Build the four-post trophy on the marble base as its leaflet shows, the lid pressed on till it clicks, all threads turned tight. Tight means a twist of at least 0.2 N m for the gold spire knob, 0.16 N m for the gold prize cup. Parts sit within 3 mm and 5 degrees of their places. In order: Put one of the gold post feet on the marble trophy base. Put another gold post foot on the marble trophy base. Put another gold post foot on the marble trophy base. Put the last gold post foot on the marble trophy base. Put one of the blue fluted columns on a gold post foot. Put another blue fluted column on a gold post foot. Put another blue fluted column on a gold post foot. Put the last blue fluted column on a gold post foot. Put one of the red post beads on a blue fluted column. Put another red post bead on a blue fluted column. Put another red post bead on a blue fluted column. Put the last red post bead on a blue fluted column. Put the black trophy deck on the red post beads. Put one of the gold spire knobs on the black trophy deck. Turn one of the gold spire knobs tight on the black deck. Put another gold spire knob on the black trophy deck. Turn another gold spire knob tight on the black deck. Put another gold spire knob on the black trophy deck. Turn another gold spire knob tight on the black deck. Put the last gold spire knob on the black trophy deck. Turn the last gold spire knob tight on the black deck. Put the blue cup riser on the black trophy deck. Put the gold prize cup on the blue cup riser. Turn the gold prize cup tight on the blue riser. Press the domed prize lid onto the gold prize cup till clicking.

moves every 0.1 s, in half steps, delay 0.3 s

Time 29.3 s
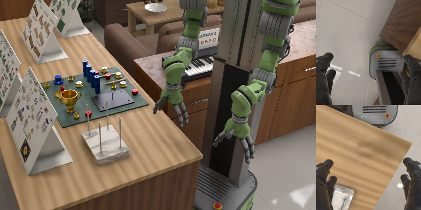C535 R521761595500600500578500438126t518426647i518574647m482574647r482426647e541714668 L584762545500600500422500562126t518574647i518426647m482426647r482574647e619721610

R500540502e500540500 L501538502e500542500
R500540500e500540500 L500540500e500542500
R502540500e500542500 L500540500e500540500
R501538502e500542500 L501538502e500540500
R501538502e500540500 L501538502e500540500
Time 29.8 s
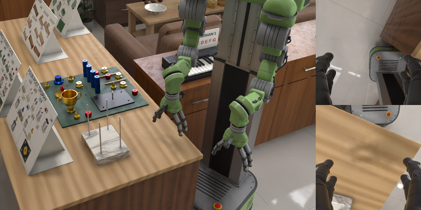C535 R521772596500600500578500438126t518426647i518574647m482574647r482426647e541725668 L584774545500600500422500562126t518574647i518426647m482426647r482574647e619733610

R500538502e500538500 L501538502e500540500
R500532502e500536500 L500532502e500536500
R501522502e500530498 L500522500e499530498
R501512502e500516500 L501512502e499518498
Le500506500
